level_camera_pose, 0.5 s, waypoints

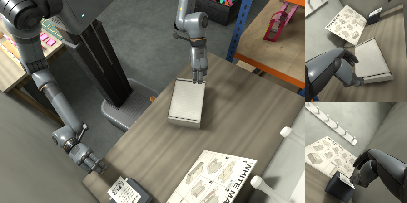R -302 734 125, 66 54 -53, 41 -84 -34, 30, tips 17 23 123, 26 70 125, 6 70 124, -13 41 67. L 85 726 514, -1 100 -1, -9 1 100, 51, tips 17 -13 124, 27 -80 125, 6 -80 124, -13 -40 66. Base. Camera 869, -13 87 47, 99 15 0
R424683281566554447541416466030t500500500i500500500m500500500r500500500 L521682378499600499491501600051t500500500i500500500m500500500r500500500 B500500500

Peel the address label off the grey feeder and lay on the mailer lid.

R421683279565554446541416465031 L521682379499600499491501600051
